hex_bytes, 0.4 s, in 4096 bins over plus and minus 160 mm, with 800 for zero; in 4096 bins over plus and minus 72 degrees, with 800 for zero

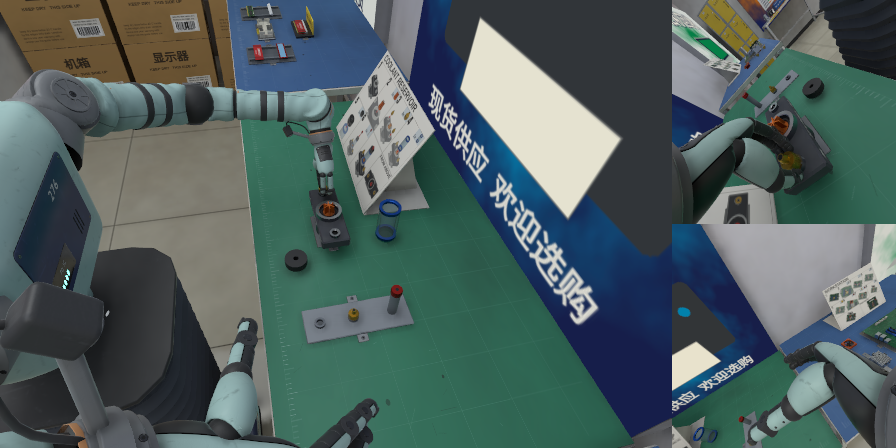R -14 272 109, 27 48 83, 82 33 -46, 81, tips 13 -10 103, 18 89 104, 3 90 105. L -15 714 783, -1 100 1, -34 -1 94, 23, tips 14 -22 105, 20 -58 105, 5 -58 105. Base. Camera 801, 2 74 67, 100 -3 0

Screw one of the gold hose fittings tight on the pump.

80180280280080080000080080080080080080080080080080A8098057FA8082FA9F97F28087FF80080D800800800800800800800
